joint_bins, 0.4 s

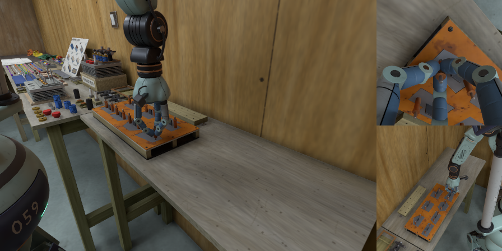R joints -40 26 130 -15 19 -87, 264 242 30, 0 0 -100, -77 64 0, 3, tips 0 -8 145, 9 4 145, -9 6 146. Torso joints 279. Base. Camera 343 -292 289, 2 91 -42, 100 -3 -2

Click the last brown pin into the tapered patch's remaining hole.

129 136 127 122 121 134 41 128 134 123 123 123 120 133 125 121 128 128 128 128
